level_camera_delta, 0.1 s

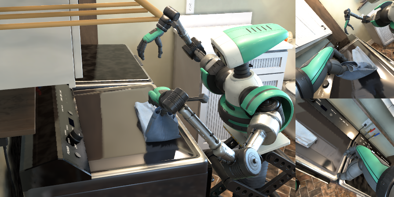R 22 598 1744, 1 100 1, -96 2 -27, 68, tips 15 5 124, 21 88 125, 4 88 126, -12 89 122, -28 90 109. L 56 605 1190, -12 88 46, 20 47 -86, 1, tips 15 -35 126, 25 -50 126, 7 -51 127, -10 -43 56, -22 -42 51. Base. Camera 1734, 0 43 90, 100 -1 0

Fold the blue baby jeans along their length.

R500500500500500500501t500499500i500500500m500500500r500501500l500500501 L495485521491500498499t505458479i494518491m497519488r500500500l501501500 B500500500
